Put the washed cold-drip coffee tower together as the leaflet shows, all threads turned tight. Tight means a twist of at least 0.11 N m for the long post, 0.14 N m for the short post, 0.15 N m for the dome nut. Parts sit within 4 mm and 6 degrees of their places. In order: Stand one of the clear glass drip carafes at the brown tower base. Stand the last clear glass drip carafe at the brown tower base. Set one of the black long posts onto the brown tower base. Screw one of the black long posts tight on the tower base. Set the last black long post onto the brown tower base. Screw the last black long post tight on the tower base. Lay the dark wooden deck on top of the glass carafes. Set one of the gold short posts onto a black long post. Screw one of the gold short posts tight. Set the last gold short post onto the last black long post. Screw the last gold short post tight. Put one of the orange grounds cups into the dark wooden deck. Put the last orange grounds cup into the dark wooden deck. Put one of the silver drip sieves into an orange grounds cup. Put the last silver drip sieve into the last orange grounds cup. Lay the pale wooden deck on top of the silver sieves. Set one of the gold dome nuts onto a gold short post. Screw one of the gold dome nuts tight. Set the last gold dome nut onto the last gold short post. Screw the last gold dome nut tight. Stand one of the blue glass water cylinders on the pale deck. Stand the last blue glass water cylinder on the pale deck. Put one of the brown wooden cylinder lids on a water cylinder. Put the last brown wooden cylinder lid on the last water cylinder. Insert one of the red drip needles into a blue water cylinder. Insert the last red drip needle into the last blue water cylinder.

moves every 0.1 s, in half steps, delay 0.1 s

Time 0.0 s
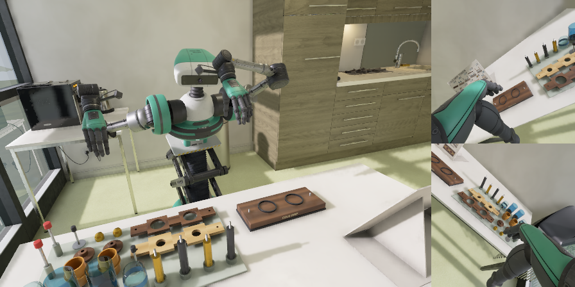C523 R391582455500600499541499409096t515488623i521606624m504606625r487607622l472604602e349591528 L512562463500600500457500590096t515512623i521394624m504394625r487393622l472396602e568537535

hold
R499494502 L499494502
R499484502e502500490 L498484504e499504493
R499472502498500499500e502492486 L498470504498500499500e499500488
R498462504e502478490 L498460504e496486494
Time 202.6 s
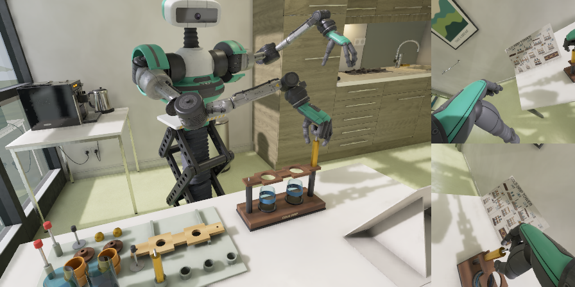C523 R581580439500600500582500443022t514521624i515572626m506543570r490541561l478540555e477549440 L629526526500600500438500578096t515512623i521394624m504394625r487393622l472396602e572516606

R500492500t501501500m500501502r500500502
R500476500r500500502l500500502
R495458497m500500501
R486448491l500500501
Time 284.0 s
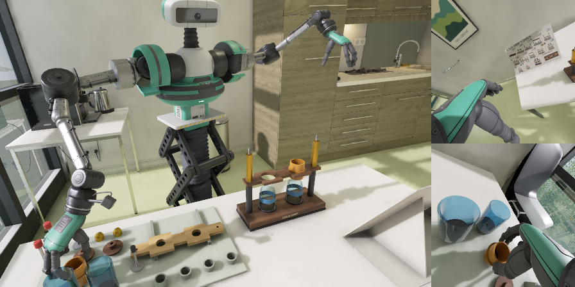C523 R402626362500600500448500414044t515516625i524576626m507576626r490540566l478539560e377525440 L629526526500600500438500578096t515512623i521394624m504394625r487393622l472396602e572516606

Rt501517497i499493499m500492498
Rt501515497i499493499m500492498r500500497l501501497
Rt501516497i499490499m500489498r500500497l501501497
hold
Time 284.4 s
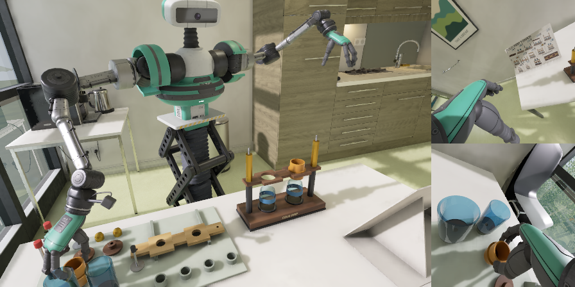C523 R402626362500600500448500414041t515520624i523576625m506575625r490540562l479539556e377525440 L629526526500600500438500578096t515512623i521394624m504394625r487393622l472396602e572516606

Ri499490498r500500497l500500498
Rm500491497r500501497l500500498
hold
R500490500t501517496r500501498l500501498
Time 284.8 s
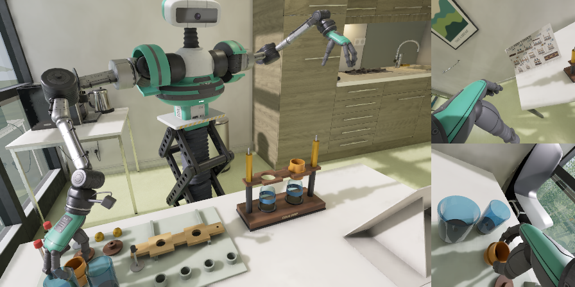C523 R402626362500600500448500414040t515519624i523574625m506574625r490540559l479540553e377525440 L629526526500600500438500578096t515512623i521394624m504394625r487393622l472396602e572516606

R500472500
R500454500
R502438501r500501499l500501499
R510426502
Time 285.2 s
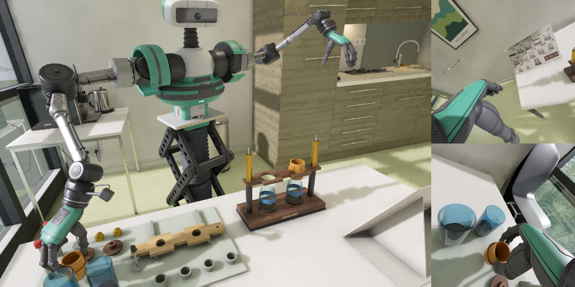C523 R402619362500600500448500414041t515518624i523574625m506574625r490541557l478541552e375521441 L629526525500600500438500578096t515512623i521394624m504394625r487393622l472396602e572516606

R523416508
R542416513500496500500t500518497i500492499r500501499
R562426518500488500500
R578440523502484501500
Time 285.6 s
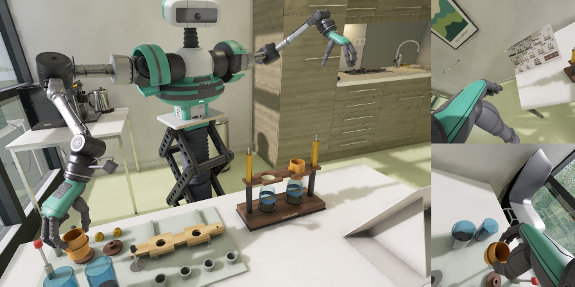C523 R409601364500600500450500413041t515519624i524574625m506574625r490542556l478542551e373513444 L629526526500600500438500578096t515512623i521394624m504394625r487393622l472396602e572516606

R587452527502482501500
R592462529501480498500
R593466527501480498500
R593466527500482500500
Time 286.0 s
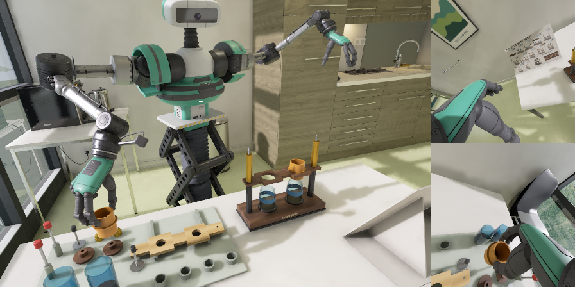C523 R428591370500600500463500407040t514519624i524574625m506574625r490542556l478542551e373513444 L629526526500600500438500578096t515512623i521394624m504394625r487393622l472396602e572516606

R595466528500482500500
R594466530500480500500
R593466532500480500500
R592466534501482498500t502518497i498492499r499501500
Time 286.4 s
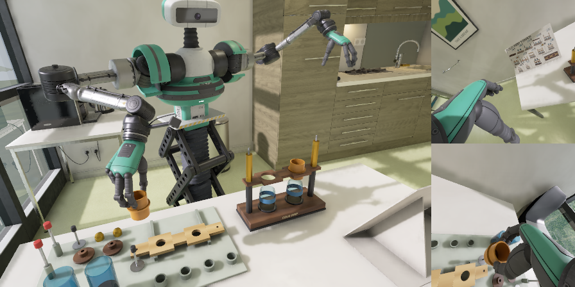C523 R449583376500600500477500403040t514519624i524574625m506574625r490542556l478542551e377521439 L629526526500600500438500578096t515512623i521394624m504394625r487393622l472396602e572516606

R590466535503482499500e544546467
R591464537500480500500e548542467
R590464539500480500500e557542467
R588466543500482500500e563538467
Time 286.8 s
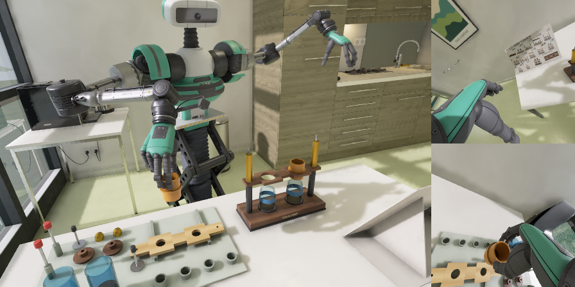C523 R469576384500600500491500400041t515519624i523575626m506574625r489543556l478542551e386531432 L629526526500600500438500578096t515512623i521394624m504394625r487393622l472396602e572516606

R587466545500482500500
R587466546500480500500
R587466546501480498500
R586466548501482498500
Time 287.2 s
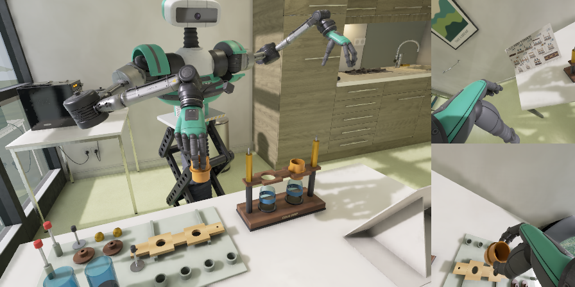C523 R488568393500600500505500400041t515519624i523575626m506574625r489543556l478542551e401539425 L629526526500600500438500578096t515512623i521394624m504394625r487393622l472396602e572516606

R584466552500482500500
R583466554500482500500
R581466553500480500500e583494487
R581466553501480498500e573468485
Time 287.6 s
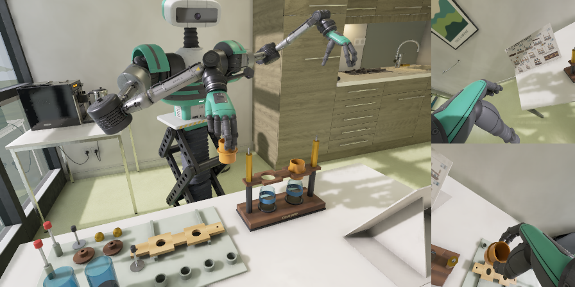C523 R507561405500600500519500402041t515519624i523575626m506574625r489543556l478542551e420543420 L629526526500600500438500578096t515512623i521394624m504394625r487393622l472396602e572516606

R581466555501482498500e568448485
R581468555500482500500e569444490
R582472555500482500500e575458499
R578498551501484498500e571486508
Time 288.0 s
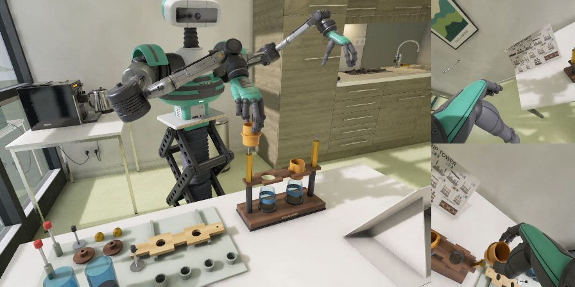C523 R525554416499600500533500405041t515519624i523575626m506574625r489543556l478542551e436533417 L629526526500600500438500578096t515512623i521394624m504394625r487393622l472396602e572516606

R568536544501488498500
R547566532
R521584516501498498500
R505588504
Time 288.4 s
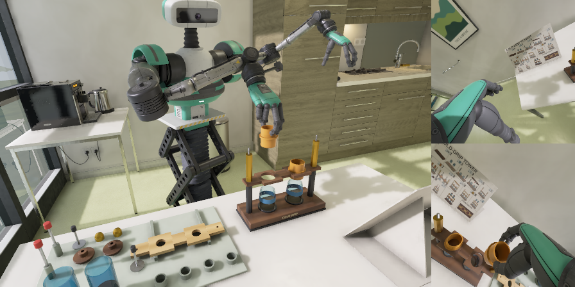C523 R538563425499600500539500408041t515519624i523575626m506574625r489543556l478542551e449534420 L629526526500600500438500578096t515512623i521394624m504394625r487393622l472396602e572516606

R498580499
R497566501e489522504
R499554502e492514503
R500542500
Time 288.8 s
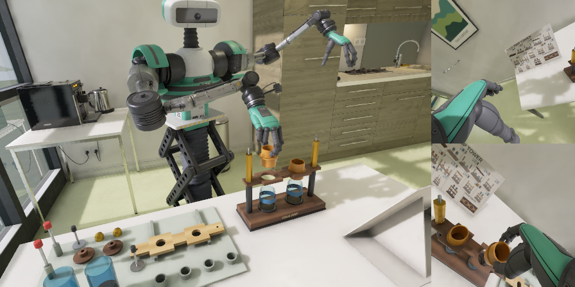C523 R538580425500600500540500408041t515519624i523575626m506574625r489543556l478542551e447542421 L629526525500600500438500578096t515512623i521394624m504394625r487393622l472396602e572516606

R500530500
R498518499
hold
hold
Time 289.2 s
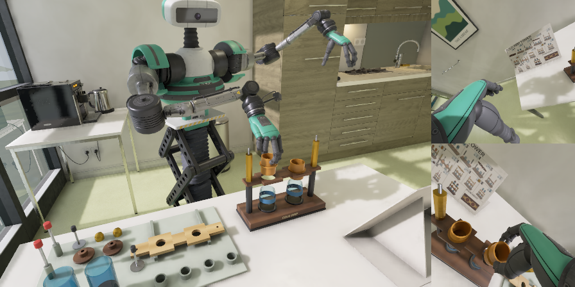C523 R538585425500600500540500408041t515519624i523575626m506574625r489543556l478542551e446544422 L629526526500600500438500578096t515512623i521394624m504394625r487393622l472396602e572516606

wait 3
R500498500
hold
R500498500
hold
hold
R500502500
R501506498501500498500
R501510498
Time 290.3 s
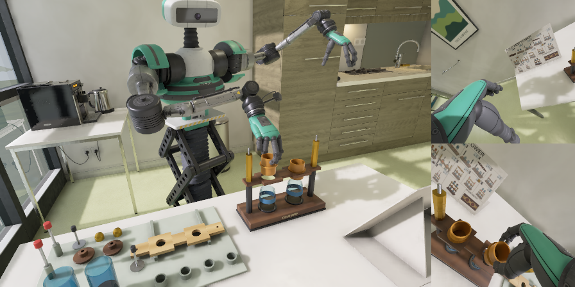C523 R538586425500600500540500408041t515519624i523575626m506574625r489543556l478542551e446544422 L629526526500600500438500578096t515512623i521394624m504394625r487393622l472396602e572516606

R498510499501500498500
R498510499
R500512500
R500512500
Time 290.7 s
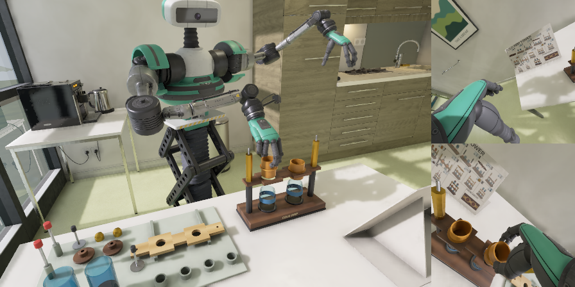C523 R538588425501600501540500408041t515519624i523575626m506574625r489543556l478542551e445545422 L629526526500600500438500578096t515512623i521394624m504394625r487393622l472396602e572516606

R499510502
R498510499
R498510499
R500510500
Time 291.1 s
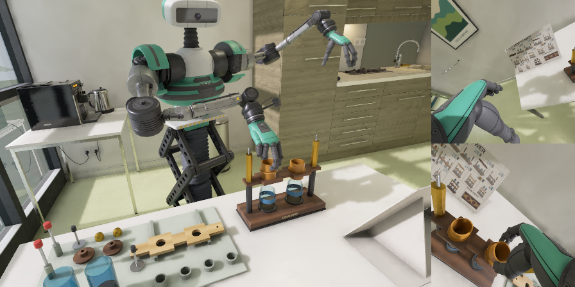C523 R538591425501600501540500408041t515519624i523575626m506574625r489543556l478542551e445547422 L629526526500600500438500578096t515512623i521394624m504394625r487393622l472396602e572516606

R500510500
R500510500
R500510500
R499510502
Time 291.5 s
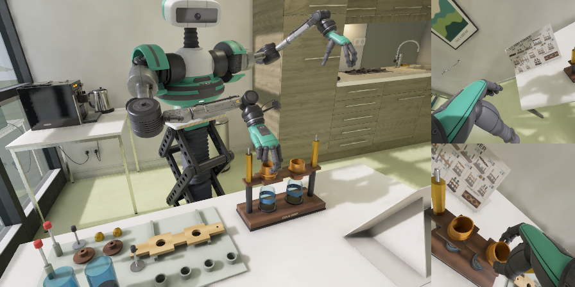C523 R538593424501600501540500408041t515519624i523575626m506574625r489543556l478542551e445548423 L629526526500600500438500578096t515512623i521394624m504394625r487393622l472396602e572516606

R499510502
R498510499
R499510497
R500508500
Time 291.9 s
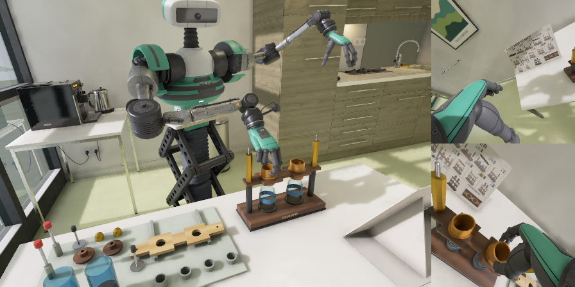C523 R538595425501600501540500408041t515519624i523575626m506574625r489543556l478542551e444549423 L629526526500600500438500578096t515512623i521394624m504394625r487393622l472396602e572516606

hold
R500500500
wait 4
R500502500
hold
hold
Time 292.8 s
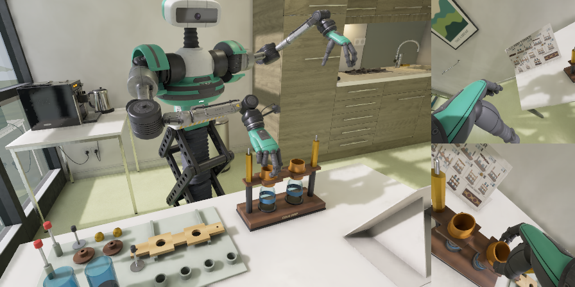C523 R538596424501600501540500408041t515519624i523574626m506574625r489543556l478542551e444549423 L629526526500600500438500578096t515512623i521394624m504394625r487393622l472396602e572516606

Rt500512498i500494499m500495499
Rt500503500i500499500m500499500
Rt500499500i500501500m500501500
Rt500499500i500502500m500501500
Rt500498500i500502500m500502500
Rt500498500i500502500m500502500
Rt500494500i500506500m500507500r500499502l500499501
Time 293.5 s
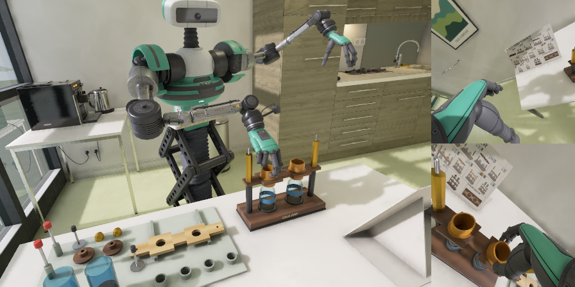C523 R538596424501600501540500408045t515516625i524577626m506577625r489543556l478542551e444549423 L629526526500600500438500578096t515512623i521394624m504394625r487393622l472396602e572516606

Rt500493500i500507500m500507500r500500504l501497503
Rr500499504l501498505
Rt501498500l501499503
Rr501497504l500500502
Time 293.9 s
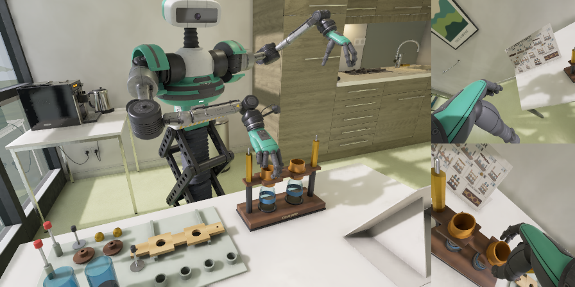C523 R538596425501600501540500408059t514510625i524584626m506584625r490542560l479539555e444549423 L629526526500600500438500578096t515512623i521394624m504394625r487393622l472396602e572516606

Rr500498505l500500502
R500492500
R499476502r500500502l501500502
R498458499r500500501l501500502e503480493
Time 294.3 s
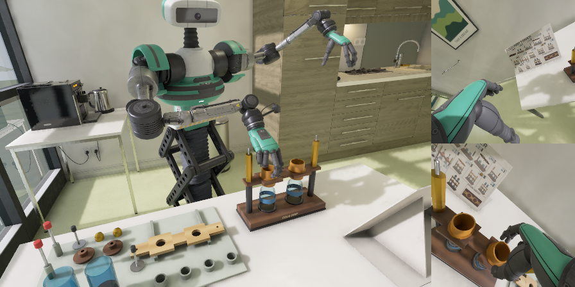C523 R538595425501600501540500408059t515510625i524584626m506584625r490540565l478539557e444549423 L629526526500600500438500578096t515512623i521394624m504394625r487393622l472396602e572516606

R499442497e504472491
R498428499l500500502e505470489
R491414496l500500501e501464487
R475416486e484468486
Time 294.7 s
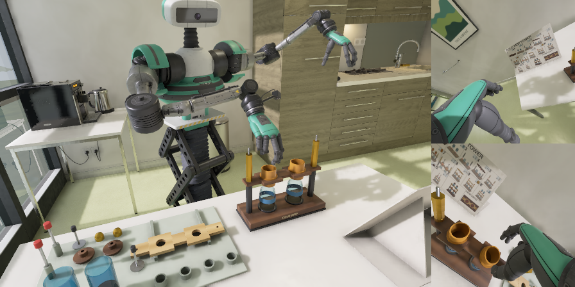C523 R538582424501600501540500408059t515510625i524584626m506584625r490540566l479539559e445544421 L629526526500600500438500578096t515512623i521394624m504394625r487393622l472396602e572516606

R447442471e451476486
R423480458502504501500e420488487
R412512453
R412534453499504502500
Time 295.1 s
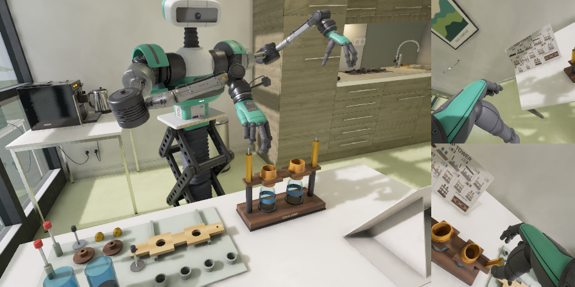C523 R525572418502600501538500408059t515510625i524584626m506584625r490540566l479539559e435538419 L629526526500600500438500578096t515512623i521394624m504394625r487393622l472396602e572515606

R413542454499504502500
R413544454500504500500
R413542454500506500500
R413542454
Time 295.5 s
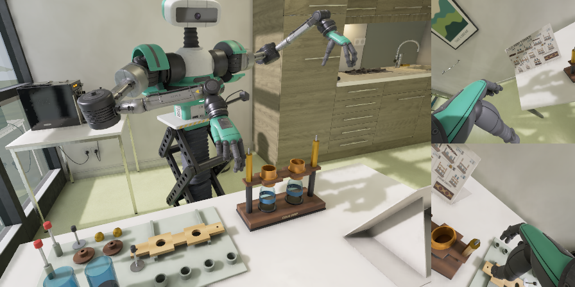C523 R506581407501600501535500406059t515510625i524584626m506584625r490540566l479539559e413539421 L629526526500600500438500578096t515512623i521394624m504394625r487393622l472396602e572515606

R413542454499504502500
R413542454499506502500
R413542454500506500500
R413542454500504500500
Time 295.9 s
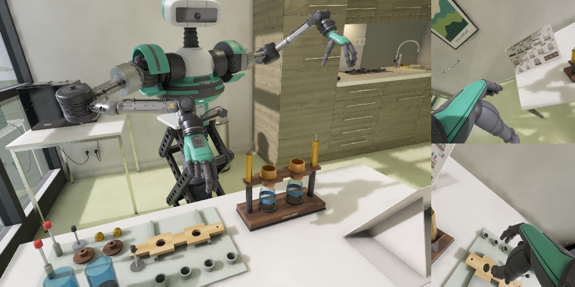C523 R486591397501600500532500405059t515510625i524584626m506584625r490540566l479539559e394535427 L629526526500600500438500578096t515512623i521394624m504394625r487393622l472396602e572515606

R413542454500504500500
R415542454500506500500
R415542454
R414542452499504502500
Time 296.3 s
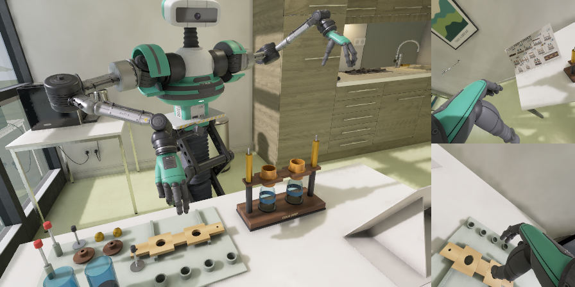C523 R468600387501600501529501404059t515510625i524584626m506584625r490540566l479539559e382528434 L629526526500600500438500578096t515512623i521394624m504394625r487393622l472396602e572515606

R415540454499506502500
R421538457
R430534461498504499500
R440530468
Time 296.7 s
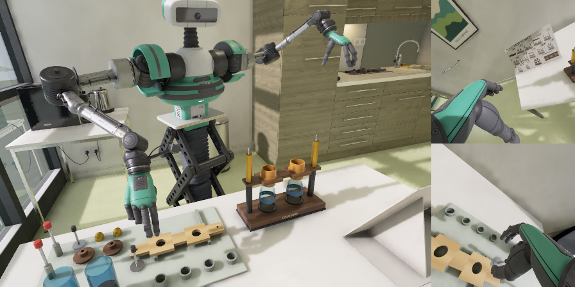C523 R450609378500600501526501403059t515510625i524584626m506584625r490540566l479539559e377523439 L629526526500600500438500578096t515512623i521394624m504394625r487393622l472396602e572515606

R450524475500502500500
R461518480500502500500
R472512485
R481508489499502502500
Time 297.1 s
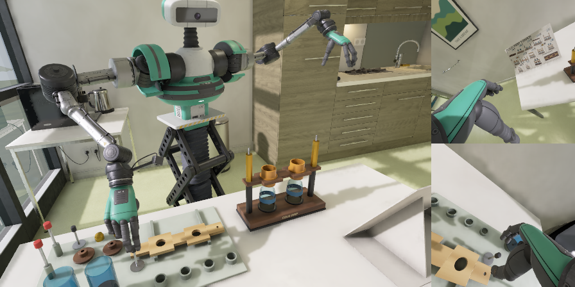C523 R439614372500600500524500403059t515510625i524584626m506584625r490540566l479539559e375521441 L629526526500600500438500578096t515512623i521394624m504394625r487393622l472396602e572515606

hold
R498500499
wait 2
R500502500t500503500i500497500m500496500
R500504500t500509500i500491500m500490500
